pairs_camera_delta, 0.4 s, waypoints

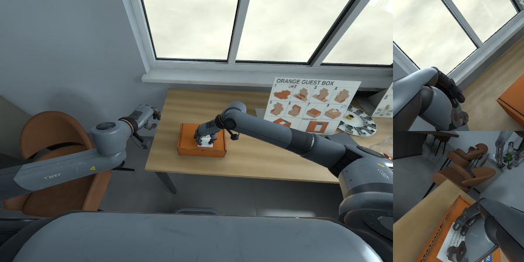R 43 55 648, -1 61 79, -100 -5 3, 30, tips 17 24 123, 26 70 125, 6 70 124, -15 70 121. L -176 -42 561, 11 19 98, -24 96 -16, 16, tips 17 -30 123, 25 -63 125, 6 -63 125, -13 -41 66. Base. Head 1 55. Camera 1434, 0 -58 -82

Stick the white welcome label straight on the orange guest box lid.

R: position x=+1 y=-5 z=-7 rotation rx=-0.1 ry=+0.1 rz=+0.0 thumb thumb_x=-1 thumb_y=+0 thumb_z=+1 index index_x=+0 index_y=+0 index_z=+0 middle middle_x=+0 middle_y=+0 middle_z=+0 ring ring_x=+0 ring_y=+0 ring_z=+0 | L: position x=+0 y=+0 z=+0 grip=+1 thumb thumb_x=+0 thumb_y=+0 thumb_z=-1 index index_x=+0 index_y=+0 index_z=+0 ring ring_x=+0 ring_y=+0 ring_z=+0 | base forward=+0 left=+0 turn_left=+0.0
